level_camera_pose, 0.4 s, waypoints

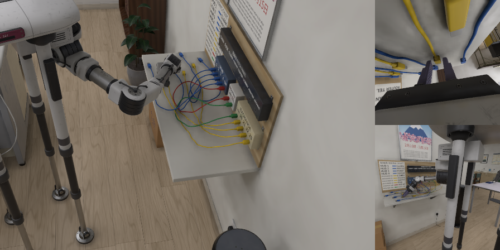R -14 1168 1610, -13 71 69, -98 0 -18, 27. Base. Camera 1988, 6 69 72, 100 -8 0
R497792652487571569402500482027 B500500500

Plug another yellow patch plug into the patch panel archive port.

R497792652487571569402500482000
